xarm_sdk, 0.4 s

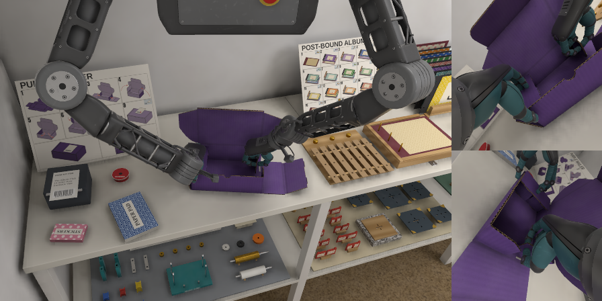R 55 -99 32, 23 -7 -97, 26 97 0, 0, tips 17 34 107, 21 49 107, 7 46 62, -10 43 56. L 7 97 71, 32 4 -95, -93 21 -31, 67, tips 14 -5 125, 21 -84 126, 4 -89 124, -13 -84 122. Base. Camera -860 83 908, 75 -6 -66, -6 -100 3
right.set_servo_cartesian([55.3, -98.8, 31.7, -179.7, 13.7, 165.0])
right.set_gripper_position(0)
right.move_thumb(16.9, 34.1, 107.2)
right.move_index(21.0, 49.2, 107.1)
right.move_middle(6.8, 45.6, 61.6)
right.move_ring(-10.0, 42.9, 55.8)
left.set_servo_cartesian([6.9, 96.7, 71.4, -162.1, 6.3, -101.0])
left.set_gripper_position(592)
left.move_thumb(14.1, -4.6, 125.3)
left.move_index(21.2, -84.3, 125.9)
left.move_middle(3.6, -88.6, 124.4)
left.move_ring(-12.6, -83.6, 121.9)
base.move(0.0, 0.0, 0.0)

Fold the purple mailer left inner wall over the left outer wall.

right.set_servo_cartesian([54.1, -98.3, 30.9, -179.8, 13.5, 165.0])
right.move_thumb(17.9, 40.1, 104.2)
right.move_index(20.8, 45.4, 104.6)
right.move_middle(6.2, 45.5, 63.5)
left.set_servo_cartesian([6.3, 96.4, 67.3, -164.4, 8.4, -100.5])
left.set_gripper_position(454)
left.move_thumb(15.3, -9.1, 125.2)
left.move_index(20.6, -81.7, 125.5)
left.move_middle(4.3, -83.6, 124.7)
left.move_ring(-12.6, -81.6, 121.8)
base.move(-0.1, 0.2, 0.0)
